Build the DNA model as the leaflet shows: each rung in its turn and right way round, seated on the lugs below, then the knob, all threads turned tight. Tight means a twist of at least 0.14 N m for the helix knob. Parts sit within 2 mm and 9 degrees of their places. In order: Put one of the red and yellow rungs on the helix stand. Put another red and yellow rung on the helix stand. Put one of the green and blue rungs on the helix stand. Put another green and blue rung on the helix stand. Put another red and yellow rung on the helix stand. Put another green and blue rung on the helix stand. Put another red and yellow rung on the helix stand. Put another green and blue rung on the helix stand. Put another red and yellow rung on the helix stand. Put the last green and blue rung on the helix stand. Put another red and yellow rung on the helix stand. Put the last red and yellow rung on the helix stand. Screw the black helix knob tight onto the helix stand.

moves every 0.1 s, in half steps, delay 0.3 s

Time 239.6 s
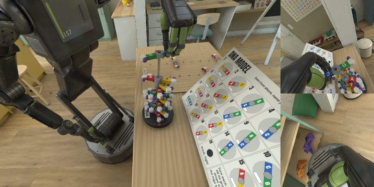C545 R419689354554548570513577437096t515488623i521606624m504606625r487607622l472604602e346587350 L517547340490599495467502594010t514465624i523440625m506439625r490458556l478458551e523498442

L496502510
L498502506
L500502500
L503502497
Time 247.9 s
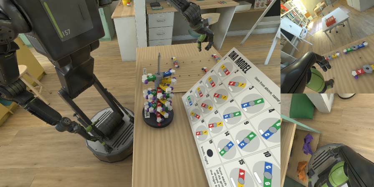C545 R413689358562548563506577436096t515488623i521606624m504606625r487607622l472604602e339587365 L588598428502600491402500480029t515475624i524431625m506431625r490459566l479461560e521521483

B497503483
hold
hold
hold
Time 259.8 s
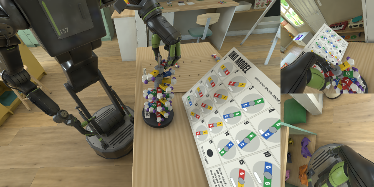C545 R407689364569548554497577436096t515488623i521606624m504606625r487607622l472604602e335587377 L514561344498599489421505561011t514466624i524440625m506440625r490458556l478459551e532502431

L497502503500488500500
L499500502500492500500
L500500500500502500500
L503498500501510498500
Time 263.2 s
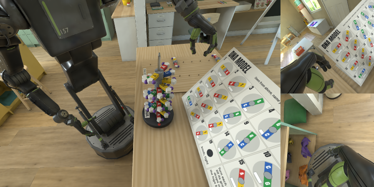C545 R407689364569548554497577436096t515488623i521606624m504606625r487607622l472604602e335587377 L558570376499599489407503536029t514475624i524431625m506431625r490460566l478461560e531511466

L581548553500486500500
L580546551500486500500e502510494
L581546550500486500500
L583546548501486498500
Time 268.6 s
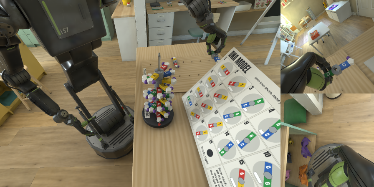C545 R407689364569548554497577436096t515488623i521606624m504606625r487607622l472604602e335587377 L580583398501600491400501502011t515465624i524440625m506440625r490458556l478459551e529516473

L427432444
L429432441502498501500e512462444
L433430436e510454437
L438428435e505452433
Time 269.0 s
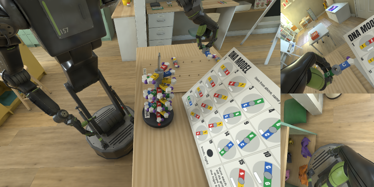C545 R407689364569548554497577436096t515488623i521606624m504606625r487607622l472604602e335587377 L563569388501600491400501501010t515465624i524440625m506440625r490458556l478459551e530512469

L440430435500500503500e501452429
L440432435
L435440432
L429450432
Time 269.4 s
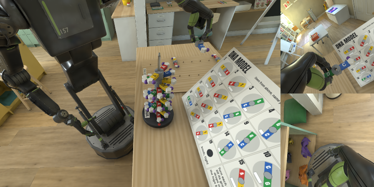C545 R407689364569548554497577436096t515488623i521606624m504606625r487607622l472604602e335587377 L549555376501600491400501500010t515465624i524440625m506440625r490458556l478459551e532503457

L428464437500498500500e483464419
L427478441e479468421
L425492445e479478426
L429498451e478486428
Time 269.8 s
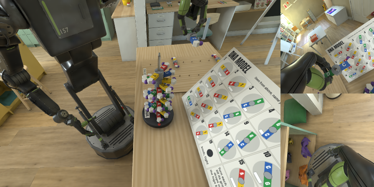C545 R407689364569548554497577436096t515488623i521606624m504606625r487607622l472604602e335586377 L535542362500600491400500500010t515465624i524440625m506440625r490458556l478459551e531494440

L439504460e479488439
L454506470e479484457
L476504485e486488477
hold
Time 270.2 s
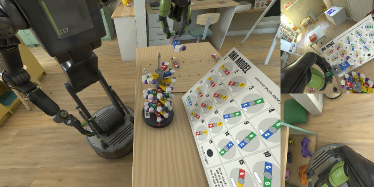C545 R407689364569548554497577436096t515488623i521606624m504606625r487607622l472604602e335587377 L520540350501600491400501499010t515465624i524440625m506440625r490458556l478459551e526488423

L500498503499500502500
hold
hold
hold
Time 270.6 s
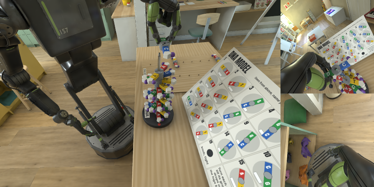C545 R407689364569547554497577436096t515488623i521606624m504606625r487607622l472604602e335587377 L513540346501600491400501499010t515465624i524440625m506440625r490458556l478459551e523486417

L500498503
hold
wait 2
L499500502
L494502500501500498500
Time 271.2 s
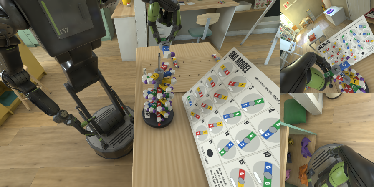C545 R407689364569548554497577436096t515488623i521606624m504606625r487607622l472604602e335587377 L514541346500600491400500499010t515465624i524440625m506440625r490458556l478459551e523486418

L491504498501500496500
L491502498501502496500
L490502499501502496500
L490502499501502496500t501483494r500499499l500499500
L492504501
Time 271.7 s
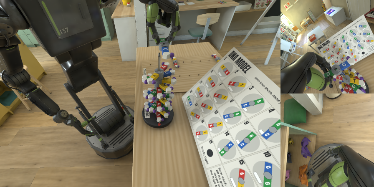C545 R407689364569548554497577436096t515488623i521606624m504606625r487607622l472604602e335587377 L513541346501600491400501499010t515465624i524440625m506440625r490458556l478459551e523486417

L493506502
L493508502
L496510502
L499510502
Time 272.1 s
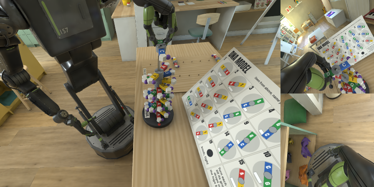C545 R407689364569547554497577436096t515488623i521606624m504606625r487607622l472604602e335587377 L511542346504600492400504500011t515465624i524440625m506440625r490457556l478458551e522486415

L502508501
L502506501
L500506503
L499504504
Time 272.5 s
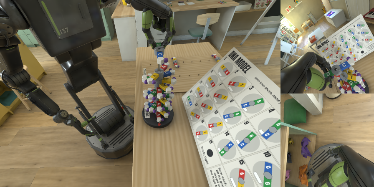C545 R407689364569547554497577436096t515488623i521606624m504606625r487607622l472604602e335587377 L510545346504600492400504501011t515466624i524440625m506440625r490457556l478458551e522487414

L499504504
hold
L500502500
L501502498
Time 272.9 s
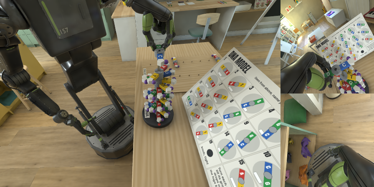C545 R407689364569547554497577436096t515488623i521606624m504606625r487607622l472604602e335587377 L510546346504600492400504500011t515466624i524440625m506440625r490457556l478458551e522488414

L501502498
L503502500
L504502501
L502502501
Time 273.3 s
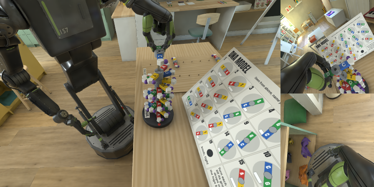C545 R407689364569547554497577436096t515488623i521606624m504606625r487607622l472604602e335587377 L510547346504600492400504500011t514466624i524440625m506439625r490457556l478458551e522488414

L496504502
L492504503
L493504502
hold
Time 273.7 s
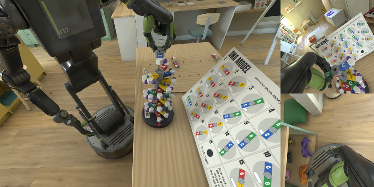C545 R407689364569547554497577436096t515488623i521606624m504606625r487607622l472604602e335587377 L510547346504600492400504500010t514466624i524441625m506439625r490457556l478458551e523489414

L503502503
L506502502
L506504502
L502504501
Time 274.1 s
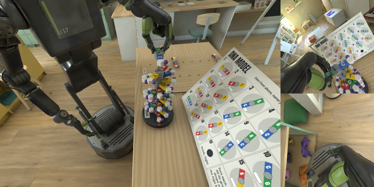C545 R407689364569548554497577436096t515488623i521606624m504606625r487607622l472604602e335587377 L510548346504600492400504500011t515466624i524440625m506439625r490457556l478458551e523489413

L499504502t503482494i498509497m499510495
hold
L497500503
hold
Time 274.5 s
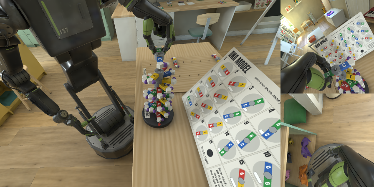C545 R407689364569547554497577436096t515488623i521606624m504606625r487607622l472604602e335587377 L510549345504600492400504501011t514466624i524440625m506439625r490457556l478458551e523489413

hold
Lm500508496
L502502501
L502518501500504500500
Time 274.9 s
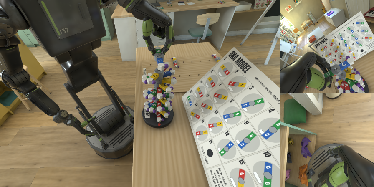C545 R407689364569547554497577436096t515488623i521606624m504606625r487607622l472604602e335587377 L510549345504600492400504501011t515466624i523440625m505440624r490457556l478458551e523489413

L503534503500510497500e506510502
L503538503500510497500
L502532501500508500500
L502522501500502500500
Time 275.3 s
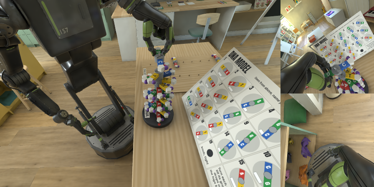C545 R407689364569547554497577436096t515488623i521606624m504606625r487607622l472604602e335587377 L510552345504600492400504503011t515466624i523440625m506440624r490457556l478458551e523491413

L499512502500496500500
L497506503500490500500
L496504502500488500500
L497502500500488500500
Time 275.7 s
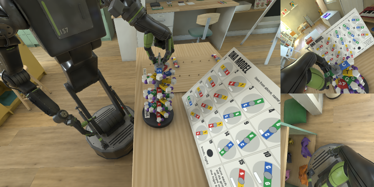C545 R407689364569548554497577436096t515488623i521606624m504606625r487607622l472604602e335587377 L510558345504600492400505507011t515466624i523440625m506440624r490457556l478458551e524493412

L499500502500492500500
L500500503500502500500
L503500503500510500500
L503498503500510500500
